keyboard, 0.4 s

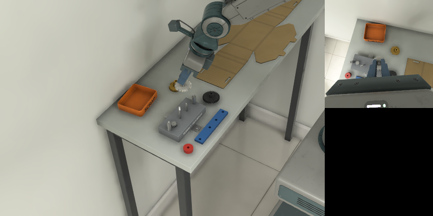R -10 842 950, -41 91 12, 29 1 96, 12. Camera 961, -6 71 70, 100 8 0

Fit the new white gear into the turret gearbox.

> a10 f3 s55 i1 q6 j1 x12
